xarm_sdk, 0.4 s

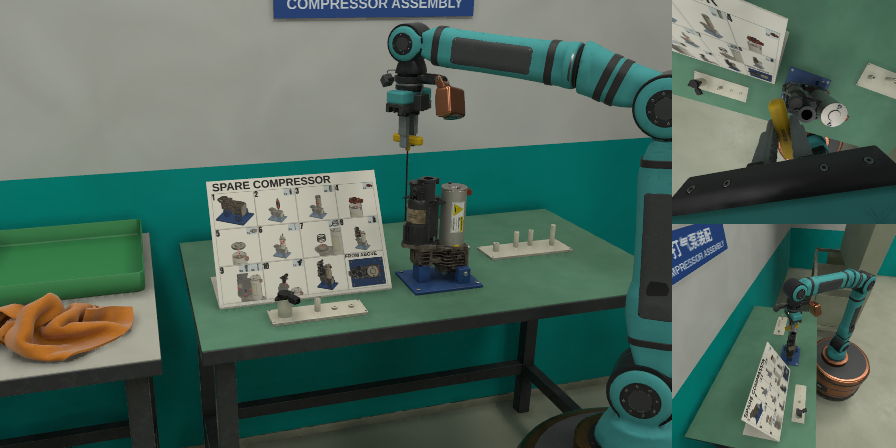R 547 312 1102, 0 0 -100, 36 -93 0, 17. Camera -814 1163 1444, 85 -42 -32, -44 -90 0
arm.set_servo_cartesian([546.9, 311.8, 1102.3, 180.0, 0.1, 20.9])
arm.set_gripper_position(134)

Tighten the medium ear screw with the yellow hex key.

arm.set_servo_cartesian([547.5, 311.7, 1097.3, 180.0, 0.1, 20.9])
arm.set_gripper_position(0)
